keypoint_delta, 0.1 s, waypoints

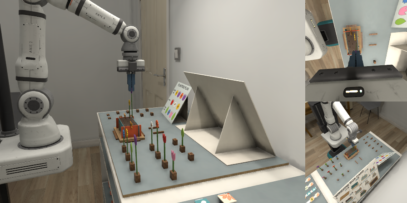R -94 147 962, -1 100 -1, 95 1 30, 1. Camera 359, 0 21 98, 100 1 0

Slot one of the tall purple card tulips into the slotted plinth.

R495505505506501503498500500
